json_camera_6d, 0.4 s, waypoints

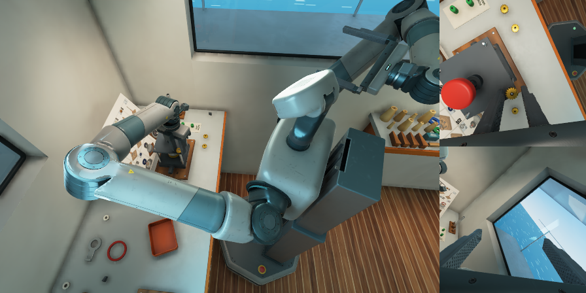R 346 -286 654, -71 -53 46, 48 -85 -23, 128. L -180 14 951, 0 57 82, 90 35 -24, 36. Base. Camera 1783, 0 -57 -82
{"right": {"position": [0.346, -0.286, 0.654], "rotation": [-0.511, -0.057, -0.858, 0.479, -0.847, -0.229], "gripper": 0.128}, "left": {"position": [-0.180, 0.014, 0.951], "rotation": [0.426, -0.746, 0.512, 0.905, 0.349, -0.245], "gripper": 0.036}, "base": [0.000, 0.000, 0.000]}

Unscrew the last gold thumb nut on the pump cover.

{"right": {"position": [0.346, -0.287, 0.654], "rotation": [-0.511, -0.057, -0.858, 0.479, -0.848, -0.229], "gripper": 0.128}, "left": {"position": [-0.191, 0.033, 0.939], "rotation": [0.406, -0.753, 0.518, 0.914, 0.332, -0.235], "gripper": 0.036}, "base": [0.000, 0.000, 0.000]}
